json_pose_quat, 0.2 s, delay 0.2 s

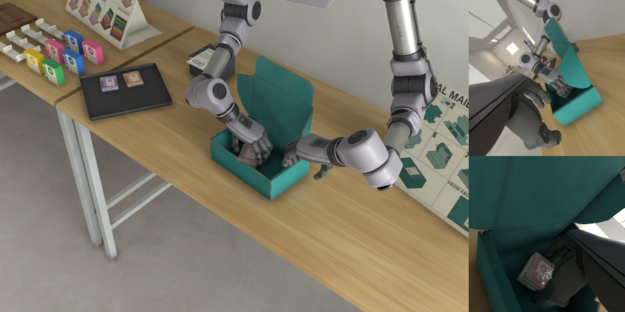R 133 -43 854, 0 0 -100, -17 99 0, 65, tips 15 7 125, 24 87 126, 5 87 125, -14 86 121, -36 87 109. L 265 165 987, -10 -24 -97, 35 90 -26, 52, tips 15 -13 124, 23 -80 126, 5 -80 125, -14 -81 122, -35 -81 109. Base. Camera 1239 416 1915, -67 -31 -67, -42 91 0
{"right": {"position": [0.133, -0.043, 0.854], "rotation": [0.001, 0.083, -0.997, -0.001], "gripper": 0.065, "thumb": [0.015, 0.007, 0.125], "index": [0.024, 0.087, 0.126], "middle": [0.005, 0.087, 0.125], "ring": [-0.014, 0.086, 0.121], "little": [-0.036, 0.087, 0.109]}, "left": {"position": [0.265, 0.165, 0.987], "rotation": [0.025, -0.183, -0.974, 0.128], "gripper": 0.052, "thumb": [0.015, -0.013, 0.124], "index": [0.023, -0.080, 0.126], "middle": [0.005, -0.080, 0.125], "ring": [-0.014, -0.081, 0.122], "little": [-0.035, -0.081, 0.109]}, "base": [0.000, 0.000, 0.000]}

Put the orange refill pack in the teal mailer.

{"right": {"position": [0.133, -0.043, 0.877], "rotation": [0.002, 0.083, -0.996, -0.024], "thumb": [0.015, 0.007, 0.124], "ring": [-0.015, 0.085, 0.121], "little": [-0.036, 0.086, 0.109]}, "left": {"index": [0.024, -0.081, 0.125], "little": [-0.035, -0.080, 0.109]}}
